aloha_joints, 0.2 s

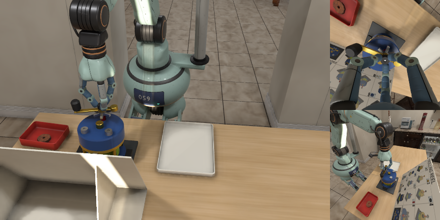R joints -1 20 76 -1 72 -94, 531 2 185, 0 -1 -100, -8 100 -1, 17, tips 0 -16 146, 15 7 146, -13 10 146. Torso joints 158. Base. Camera 1197 334 661, -80 -18 -57, -22 98 0
[-0.009, 0.349, 1.331, -0.012, 1.262, -1.640, 0.12, 0.000, -0.016, 0.146, 0.015, 0.007, 0.146, -0.013, 0.010, 0.146, 0.158, 0.000, 0.000, 0.000]

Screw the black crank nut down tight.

[-0.009, 0.353, 1.324, -0.012, 1.270, -1.126, 0.02, 0.000, -0.004, 0.140, 0.001, 0.000, 0.138, 0.000, -0.002, 0.137, 0.158, 0.000, 0.000, 0.000]
